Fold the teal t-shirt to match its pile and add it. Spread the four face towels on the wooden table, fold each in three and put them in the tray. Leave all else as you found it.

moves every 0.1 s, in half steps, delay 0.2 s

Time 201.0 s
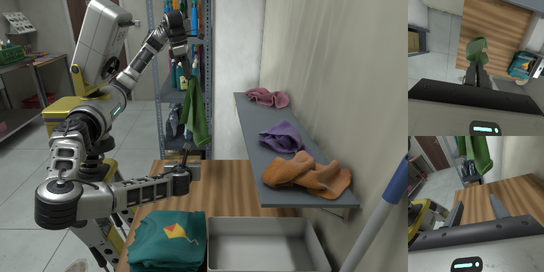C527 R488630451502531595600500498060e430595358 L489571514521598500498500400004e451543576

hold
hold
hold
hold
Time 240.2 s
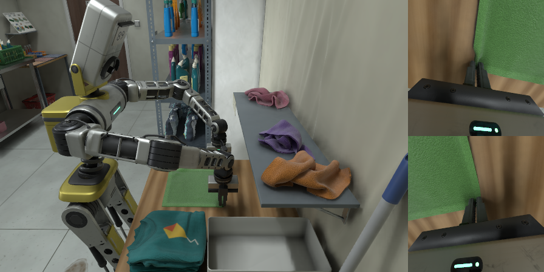C527 R521683460501599511600500498005e478595407 L520683519500599489400500502006e475601573

hold
hold
R494496497498500498500 L496496501500500500500
R492484499499500496500 L494484501501500496500
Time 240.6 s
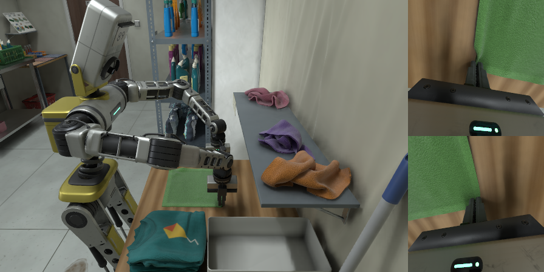C527 R520684460501599511600500498003e478594407 L519683519501599490400501502003e475601574

R492478499501500494500 L494480501501500494500
R492480499501500492500 L492480501499500492500
R490482499499500492500 L490482501499500492500e494478513
R488482500499500490500 L488482502501500492500e492478515
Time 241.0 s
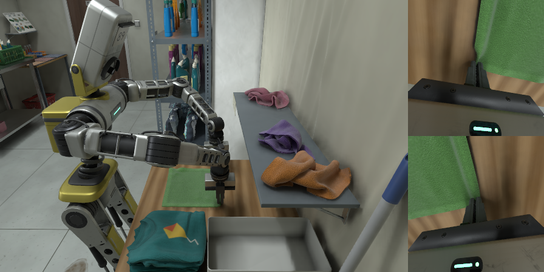C527 R519680460504599511600496498003e477591405 L518680519504599490400504502003e474599576

R484484500499500490500 L486482502501500490500
R480484499499500490500 L484484500500500488500
R478486499499500490500 L482486502500500488500
R478488499500500488500e492486485 L480488501499500490500
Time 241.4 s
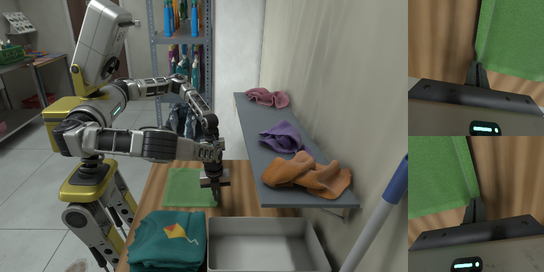C527 R516677460511599510599489498003e476586402 L515677519511599489401511502003e472595579

R486494500e495496489 L488494500
Re499502496 L496498499500500498500
hold
hold
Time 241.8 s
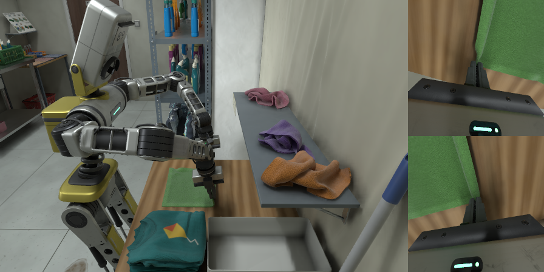C527 R512674460518598510598483498003e474583399 L512674519517598489401517502003e470593583

hold
R488494500499500494500 L488496500501500492500
R474492501500500488500e492496483 L478492501500500486500
R466492502500500484500e489506474 L472490500500500484500
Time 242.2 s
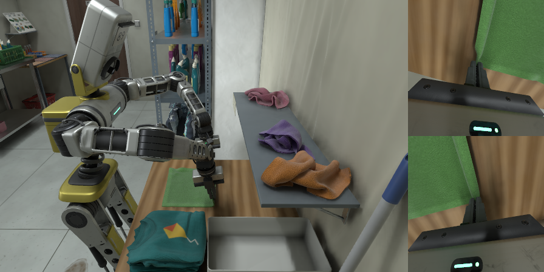C527 R512675460517598510599483498003e474583399 L512674519517598489401517502003e470593583

R466494500500500484500 L470494500500500486500
R468498500498500484500 L469498502500500486500
R468500500498500484500 L471500502500500484500
R468504500500500486500 L472504500500500484500
